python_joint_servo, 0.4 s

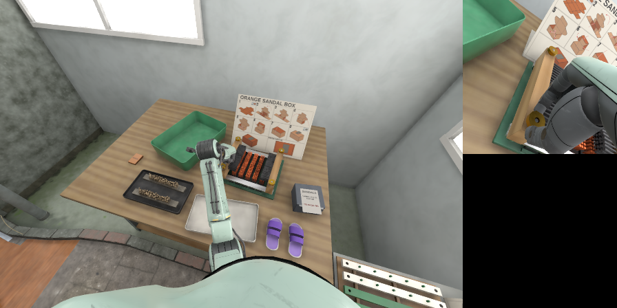R joints -40 21 104 -23 -95 32, 572 333 120, 0 1 -100, 100 1 0, 11, tips 20 35 148, 21 76 150, 8 54 76, -13 51 68. Torso joints 635. Base. Head 28 48. Camera 100 37 814, 59 31 -74, 47 -88 0
arm.servo_j([-0.702, 0.368, 1.819, -0.393, -1.650, 0.557])
arm.gripper.move(0.011)
arm.move_thumb(0.020, 0.035, 0.148)
arm.move_index(0.021, 0.076, 0.150)
arm.move_middle(0.008, 0.054, 0.076)
arm.move_ring(-0.013, 0.051, 0.068)
torso.move(0.635)
base.move(0.000, 0.000, 0.000)
head.move(0.488, 0.837)

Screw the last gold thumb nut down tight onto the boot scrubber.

arm.servo_j([-0.789, 0.468, 1.652, -0.648, -1.842, 1.008])
arm.gripper.move(0.000)
arm.move_thumb(0.022, 0.050, 0.144)
arm.move_index(0.023, 0.061, 0.146)
arm.move_middle(0.008, 0.053, 0.077)
